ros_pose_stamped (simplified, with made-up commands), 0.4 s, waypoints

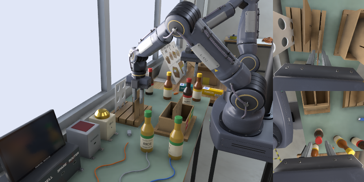R 329 -175 200, 0 0 -100, 100 0 0, 44. L 512 117 122, 0 -1 -100, -100 1 0, 22. Base. Camera 134 1017 555, 37 -85 -37, -92 -40 2
right_pose: {position: {x: 0.3290, y: -0.1755, z: 0.1999}, orientation: {x: -0.707, y: -0.707, z: 0.002, w: 0.001}}
right_gripper: {position: 0.0438}
left_pose: {position: {x: 0.5124, y: 0.1170, z: 0.1221}, orientation: {x: 0.705, y: -0.709, z: 0.001, w: 0.003}}
left_gripper: {position: 0.0220}
base: {forward: 0.0000, left: 0.0000, turn_left: 0.000}

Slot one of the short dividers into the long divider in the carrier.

right_pose: {position: {x: 0.3288, y: -0.1755, z: 0.2000}, orientation: {x: -0.707, y: -0.707, z: 0.002, w: 0.001}}
left_pose: {position: {x: 0.5124, y: 0.1170, z: 0.1229}, orientation: {x: 0.705, y: -0.709, z: 0.001, w: 0.003}}
left_gripper: {position: 0.0000}
